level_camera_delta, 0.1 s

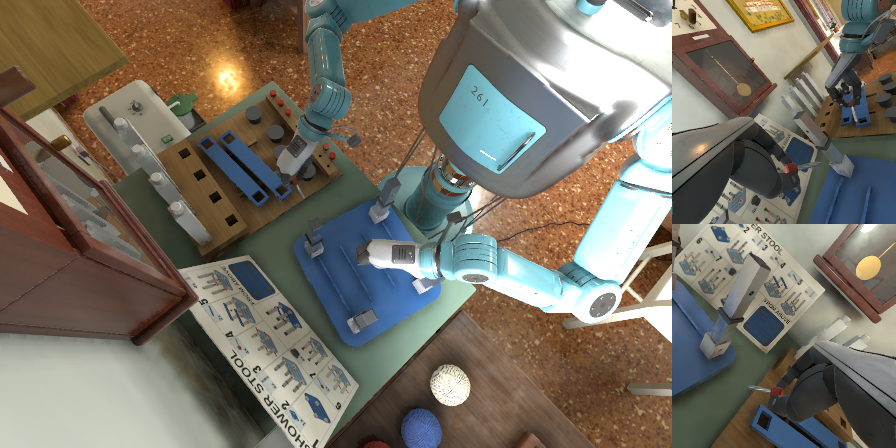R -42 834 390, -4 100 -6, -74 -7 -67, 4, tips 16 33 124, 16 60 125, 7 45 63. L 113 745 178, -31 95 7, 95 32 -5, 4, tips 15 -33 124, 16 -59 125, 7 -45 62. Base. Camera 1732, 7 95 32, 100 -7 0

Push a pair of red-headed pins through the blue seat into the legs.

R503511488493503492496t502518494i503483494m500500500 L528522482513496497496t502482494i503518493m500500500 B500500500
